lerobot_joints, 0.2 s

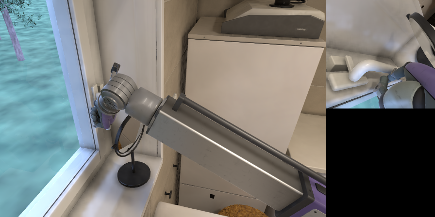R joints -41 115 319 -23 -73 162, 783 529 1401, 77 58 -24, 18 -57 -80, 0, tips 33 78 94, 17 108 117, 5 29 74, -8 26 68, -19 29 64. Torso joints 703. Camera 144 637 1763, 74 -44 -51, -51 -86 0
{"j1.pos": -41.0, "j2.pos": 114.5, "j3.pos": 319.3, "j4.pos": -23.3, "j5.pos": -72.9, "j6.pos": 162.0, "grip.pos": 0, "thumb_x.pos": 32.8, "thumb_y.pos": 78.0, "thumb_z.pos": 94.3, "index_x.pos": 17.2, "index_y.pos": 107.8, "index_z.pos": 116.7, "middle_x.pos": 5.4, "middle_y.pos": 28.9, "middle_z.pos": 73.9, "ring_x.pos": -8.1, "ring_y.pos": 26.4, "ring_z.pos": 68.1, "little_x.pos": -19.2, "little_y.pos": 28.6, "little_z.pos": 64.4, "t1.pos": 702.6}

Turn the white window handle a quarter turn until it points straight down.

{"j1.pos": -39.7, "j2.pos": 114.7, "j3.pos": 315.8, "j4.pos": -23.2, "j5.pos": -73.1, "j6.pos": 160.3, "grip.pos": 0, "thumb_x.pos": 32.7, "thumb_y.pos": 78.0, "thumb_z.pos": 94.1, "index_x.pos": 31.2, "index_y.pos": 129.8, "index_z.pos": 102.7, "middle_x.pos": 5.4, "middle_y.pos": 29.0, "middle_z.pos": 73.9, "ring_x.pos": -8.2, "ring_y.pos": 26.2, "ring_z.pos": 69.0, "little_x.pos": -18.7, "little_y.pos": 28.7, "little_z.pos": 65.2, "t1.pos": 702.7}
